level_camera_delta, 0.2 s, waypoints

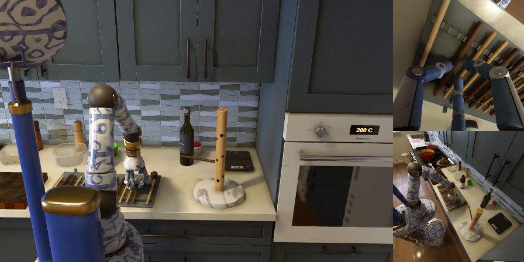R -256 849 1416, 0 100 1, -100 0 5, 25, tips 0 -21 147, 18 10 146, -18 10 147. Base. Camera 906, 1 38 92, 100 -1 0

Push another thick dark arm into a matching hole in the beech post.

R500521517500500500499t500500500i500500500m500500500 B500500500
